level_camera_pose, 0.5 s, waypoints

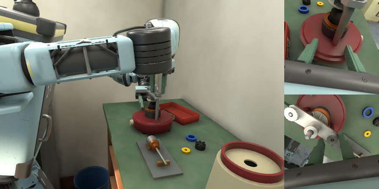R 68 219 760, 1 100 0, 90 -1 -43, 33. L 46 333 873, 15 45 -88, -99 0 -17, 60. Base. Camera 399, 1 30 95, 100 -3 0
R517555440501600500590499457033 L511583468515545412401500483060 B500500500

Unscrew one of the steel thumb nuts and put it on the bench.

R517556440500600500573500431033 L511586468516547413402501482060
